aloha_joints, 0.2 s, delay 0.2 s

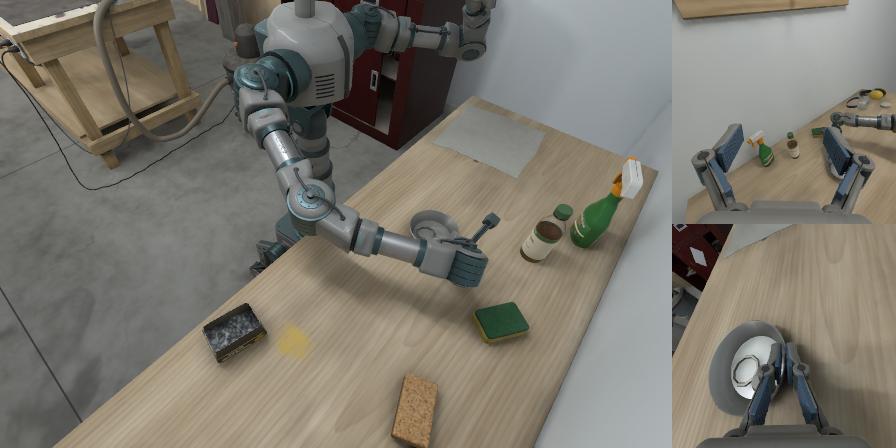R joints 78 32 -78 54 -50 86 -68, 581 -144 927, -26 75 -61, 94 6 -33, 5. L joints 77 40 -19 129 -117 78 20, 464 134 1371, 79 -61 -7, -60 -76 -24, 96. Torso joints 342. Base. Camera 656 -752 1632, -37 51 -77, 80 60 1
[1.350, 0.696, -0.324, 2.258, -2.043, 1.358, 0.345, 1.00, 1.353, 0.562, -1.356, 0.938, -0.878, 1.502, -1.185, 0.05, 0.342, 0.000, 0.000, 0.000]

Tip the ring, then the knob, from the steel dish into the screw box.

[1.356, 0.694, -0.326, 2.257, -2.043, 1.361, 0.346, 1.00, 1.392, 0.656, -1.386, 1.062, -0.838, 1.450, -1.115, 0.00, 0.341, 0.000, 0.000, 0.000]
